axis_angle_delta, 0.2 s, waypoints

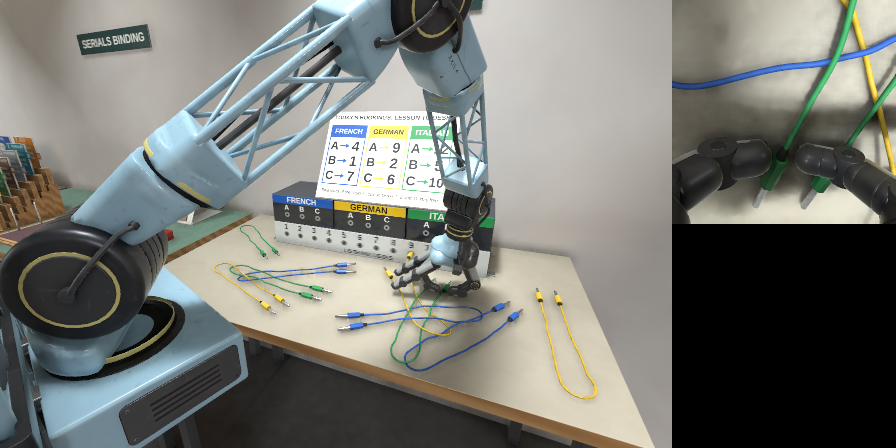R 742 -133 7, 5 14 -99, -47 88 10, 16, tips 0 -21 158, 30 125 157, 0 18 160, -30 125 157. Base. Camera 5 -466 501, 66 66 -36, 70 -72 -2

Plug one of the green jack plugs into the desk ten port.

position: 0.0 0.0 -0.2; rotation: -0.68 -0.73 -0.09 0.1; gripper: 1.5; thumb: 0.0 0.2 0.0; index: 0.0 0.0 0.0; middle: 0.0 -0.2 0.0; ring: 0.0 0.0 0.0
base: 0.0 0.0 0.0
